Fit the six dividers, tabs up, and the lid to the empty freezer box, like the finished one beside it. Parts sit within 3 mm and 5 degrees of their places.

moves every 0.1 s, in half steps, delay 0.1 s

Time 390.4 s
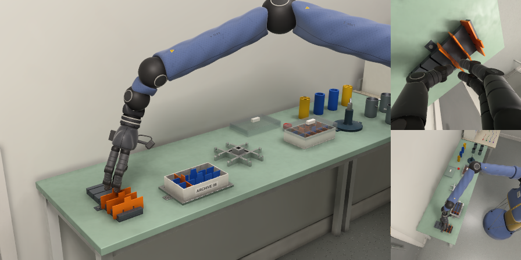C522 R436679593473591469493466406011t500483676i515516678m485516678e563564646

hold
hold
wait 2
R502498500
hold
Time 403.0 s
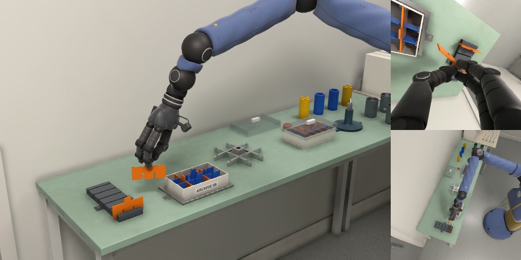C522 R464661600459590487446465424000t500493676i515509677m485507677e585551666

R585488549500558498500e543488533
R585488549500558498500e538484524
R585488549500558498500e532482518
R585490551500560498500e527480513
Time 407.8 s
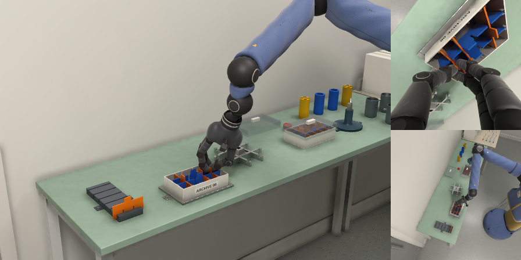C522 R509681628469591527407465511000t500493676i515509678m485507677e597555679

R500494500t500496500i500504500m500504500
R498492500t500495500i500505500m500505500
R498490500t500492500i500506500m500505500
R500484500i500503500m500504501
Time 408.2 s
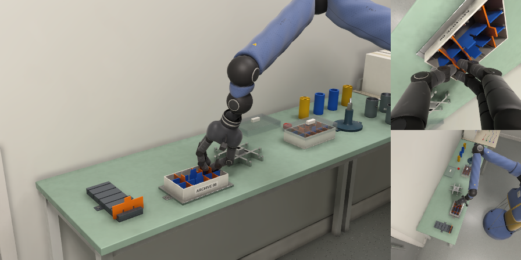C522 R509680628469591527407465511000t500489676i515513678m485511677e598554678

R500476498m500503501
R500464496m500502501
R500454496500498500500
R491444489500492500500e514470498
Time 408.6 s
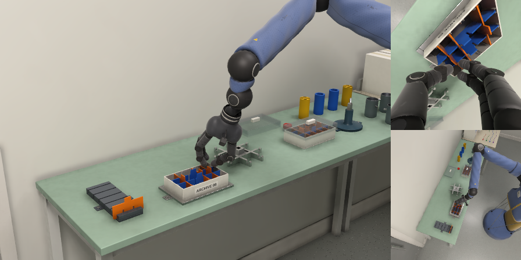C522 R509675628468591527407465511010t500483676i515516678m485515678e600550679

R476436477500484500500m500501500e509468493
R454444459500468500500e501480492
R436464445502450500500e493496493
R424482438502442500500e485510492
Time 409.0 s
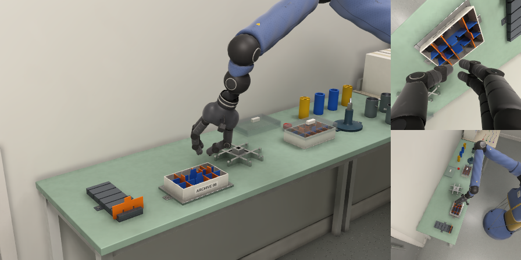C522 R503664624465591523407465498011t500483676i515516678m485515678e601545677

R422492435500440500500e481520494
R423498433500440500500e475524491
R423500433500440502500e471528489
R422502435500440502500e467526484
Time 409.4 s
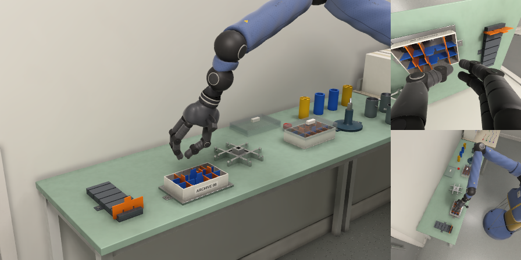C522 R484662608459591505419466453011t500483676i515516678m485516678e593548672

R421502435500440502500e462526478
R419502433500440502500e455520467
R421504433500440500500e448522458
R421506435500440500500e443524452
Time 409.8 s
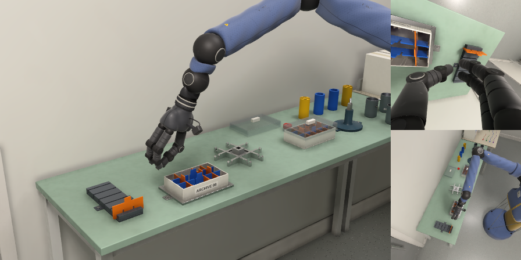C522 R469662596460591489443466425011t500483676i515516678m485516678e586550667

R422514437498442502500e438526443
R428532442498446502500
R439550449500454502500
R461558466500470502500
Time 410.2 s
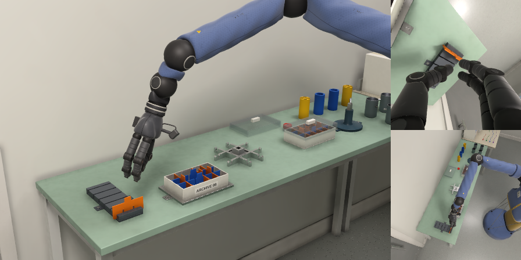C522 R452666582469591473480466408011t500483676i515516678m485516678e572554654

R487554487
R500538498500498502500
R502524498e492518495
R500512498
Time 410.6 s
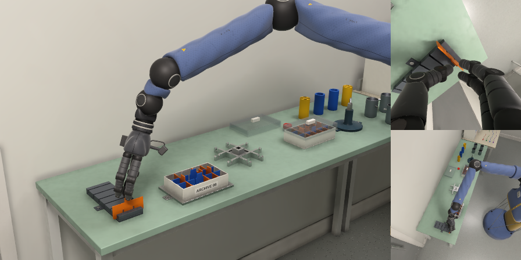C522 R447678578472591469493466406011t500483676i515516678m485516678e566562649

hold
hold
hold
R502498498
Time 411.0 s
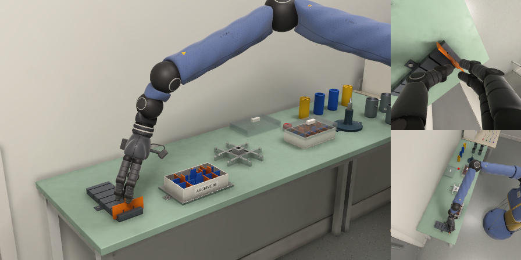C522 R446679578472591469493466406011t500483676i515516678m485516678e566562649

hold
R502498498
R502498498
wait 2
R500500498t500504500i500496500m500496500
R500504498502500500500
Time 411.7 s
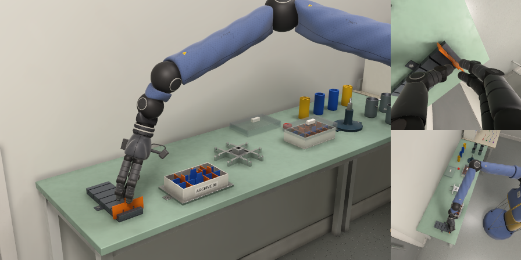C522 R447680578472591469493466406011t500483676i515516678m485516678e566563649

Ri500496500m500496500
Rt500504500i500496500m500496500
Rt500504500i500496500m500496500
Rt500504500i500496500m500496500
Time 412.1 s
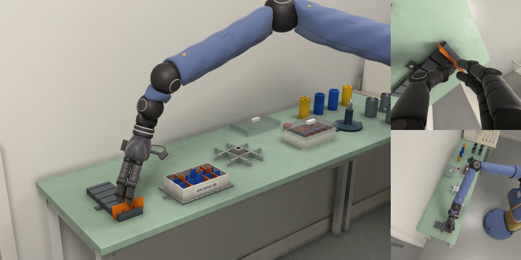C522 R447680578472591470493466406002t500487676i515511678m485511678e565563649

Rt500499500i500499500m500499500
Rt500503499i500497499m500498499
R500488496t500505498i500496498m500496498
R502476496
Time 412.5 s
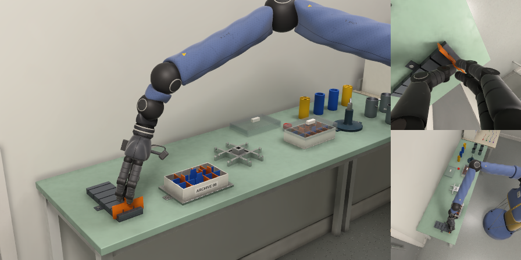C522 R447680578472591470493466406000t500490676i515508678m485508677e566562649

R504458500500498500500
R510444505500492498500i500496499
R524438519500472498500
R541438535500452498500e523448509
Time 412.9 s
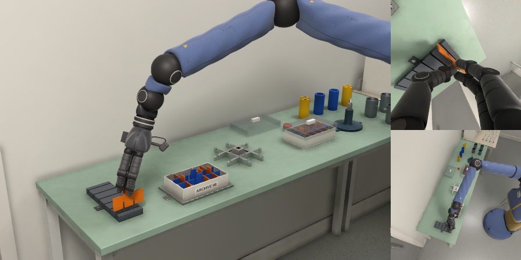C522 R448673579473591469495466406000t500491676i515508677m485506677e567558649

R553450546498440498500e525448509
R559462549498438498500e520454502
R561474551500438498500
R562478555500436498500
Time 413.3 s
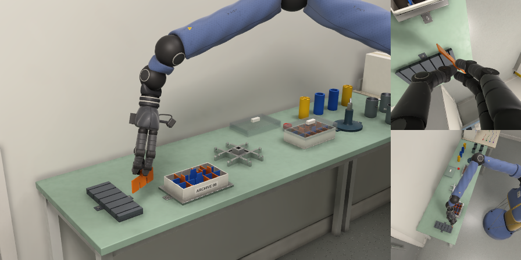C522 R459662588488591461533466412000t500491676i515508678m485506677e574546652

R565482553500436496500i500496498
R565482553500436496500e497470475
R565484553500438496500e492484477
R567490553500438496500e487490474
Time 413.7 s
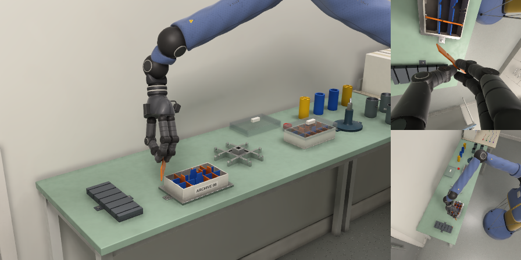C522 R473658600507591460569466436000t500491676i515508678m485506677e576537649

R565498551500436496500e483490468
R561506547500440496500e476494463
R550522536502452496500e473512471
R537536526502464498500e473530485
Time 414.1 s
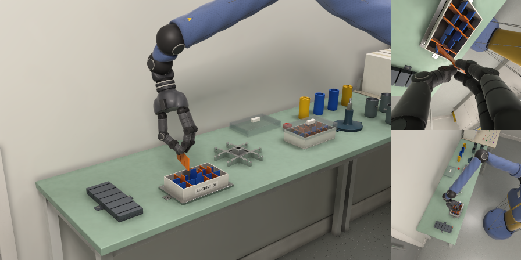C522 R487658611525591467590466473000t500491676i515508677m485506677e575534646

R521538512500478498500e473542493
R510530503e478542500
R504516498502496498500e484528496
R502504498
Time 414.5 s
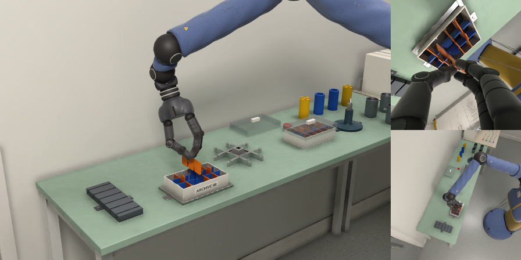C522 R492665615531591471593465489000t500491676i515508677m485506677e573540646

hold
hold
R502502498
R502506498
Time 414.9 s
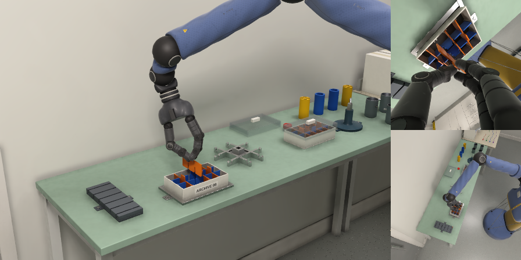C522 R493666615531591472593465490000t500491676i515508677m485506677e572541646

R502514496506500505500
R503518494509500507500
R505514494507500507500
R502510496e497522512
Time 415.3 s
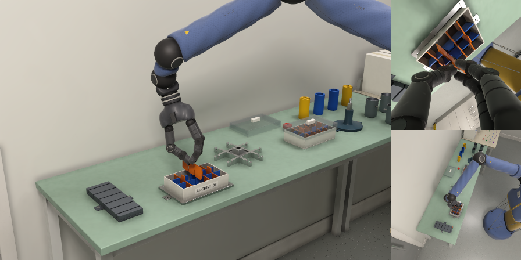C522 R493669615529592476594467488000t500491676i515508677m485506677e573542648

R505506494e495528512
R505504490e493526507
R503504494496500496500e488524497
R498504500493500493500
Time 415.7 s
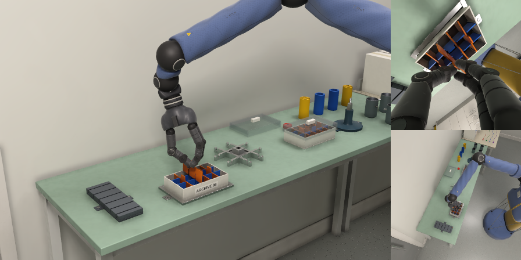C522 R493671615528593477594469488000t500491676i515508677m485506677e573545651

R496510502492500495500
R496514502494500495500
R500520502
R500522500
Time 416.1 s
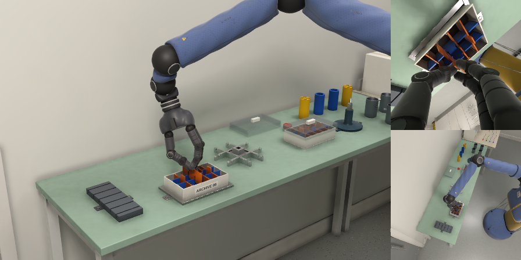C522 R493674615531591472593465490000t500491676i515508677m485506677e570549649

R502524500
R502522498
R500518498
R500514498
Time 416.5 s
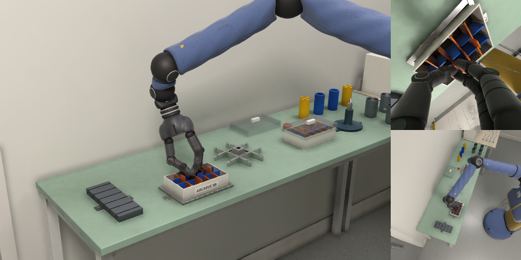C522 R493680616532590472593464490000t500491676i515508677m485506677e569553649

hold
hold
hold
Rt500502499i500497499m500499500
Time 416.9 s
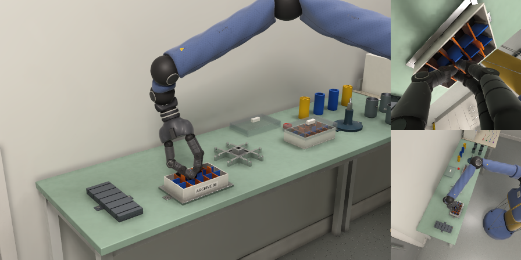C522 R493682616532591472593464490000t500492675i515508677m485506677e569554650

R500494496t500501500i500499500
R502494496t500499500i500501500m500501500
R503494494t500498500i500502500m500502500
R503494494t500496500i500504500m500504500
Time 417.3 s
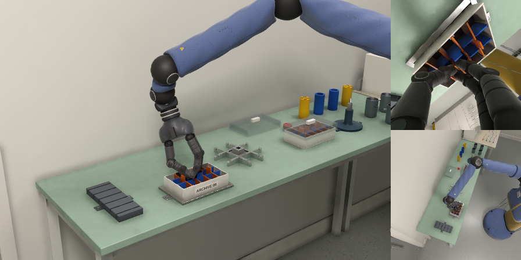C522 R493681616532591472593464490000t500491676i515508678m485506677e569554650

R502492496t500495500i500505500m500505500
R502486496t500494500i500506500m500506501
R502476496m500506501
R500464498t500497501
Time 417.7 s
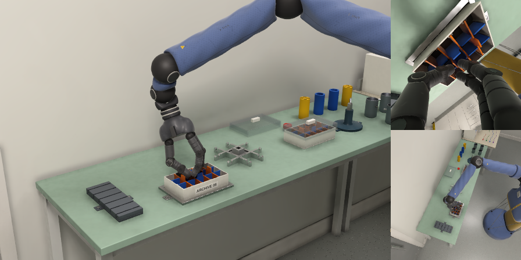C522 R493679615532591472593464490006t500485676i515514678m485512677e569553650

R502454500
R507442509
R517436526502502500500
R532444560504508502500m500501500
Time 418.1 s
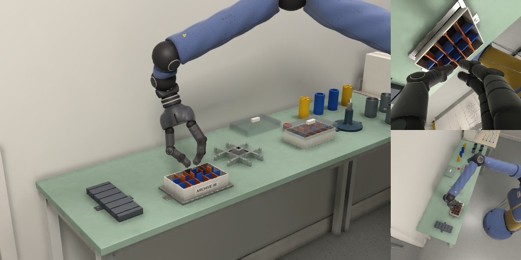C522 R495667618531591472593465489010t500483677i515516678m485515678e574544651

R549460590506514503500
R557482605508518503500
R557494609510520503500e568490564
R555500607510520503500
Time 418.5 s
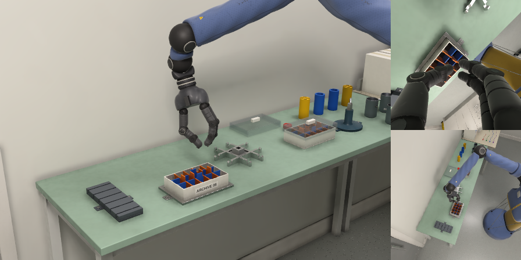C522 R504662637526593473592468477011t500483677i515516678m485516678e586540662

R555500603510518503500
R557500607512520503500
R557500607512520503500
R557502607512520503500
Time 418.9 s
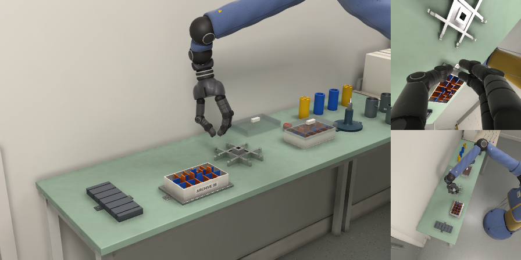C522 R518663664518596477587473459011t500483677i515516678m485516678e607539679

R555502605512518503500e562502539
R555500607512518503500e561500535
R555498607512520503500e562510537
R557500607512520503500e567536547
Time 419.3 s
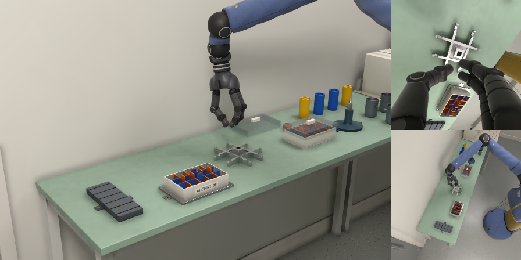C522 R529664685513597482582479447011t500483677i515516678m485516678e619539685

R557502607510520503500e566536543
R557502607510520503500e559522532
R553500604512520503500e554514524
R555500605514520503500e550514521
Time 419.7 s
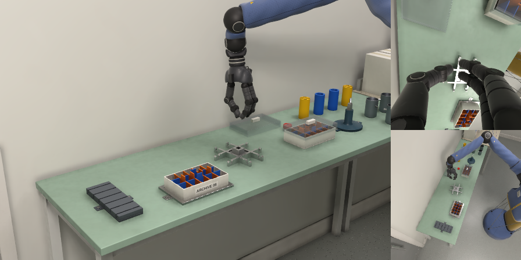C522 R541665710508599487573485433011t500483677i515516678m485516678e635544694

R555502605512518503500e546516519
R553504604512518505500e546528523
R555514603512518503500e545546527
R549530588510514503500
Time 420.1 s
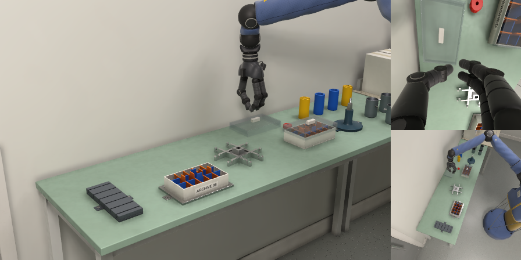C522 R553666734503600494563493422011t500483677i515516678m485516678e647547699

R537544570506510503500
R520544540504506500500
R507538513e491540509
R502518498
